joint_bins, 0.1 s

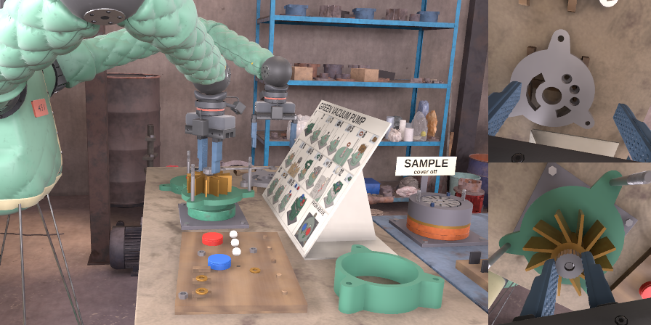R joints -58 130 58 132 101 -73 -154, 566 -190 122, 0 0 -100, 75 -67 0, 27. L joints 113 35 -116 104 -75 74 153, 767 115 122, 0 0 -100, 100 1 0, 102. Torso joints 546. Camera 508 -1324 389, 12 97 -22, 99 -11 3

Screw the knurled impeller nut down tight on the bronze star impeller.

128 128 127 128 128 129 159 52 128 128 128 128 128 128 128 236 129
